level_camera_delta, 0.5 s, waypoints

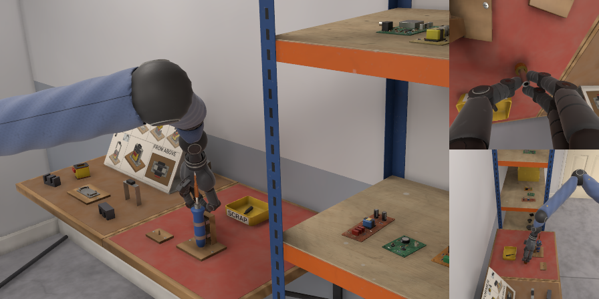R -116 747 1569, 0 92 38, -75 -25 61, 3, tips 0 -15 176, 15 13 179, -15 7 177. Base. Camera 800, -2 34 94, 100 7 0

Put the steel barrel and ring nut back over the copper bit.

R500489500500500500497t500507498i500491496m500498499
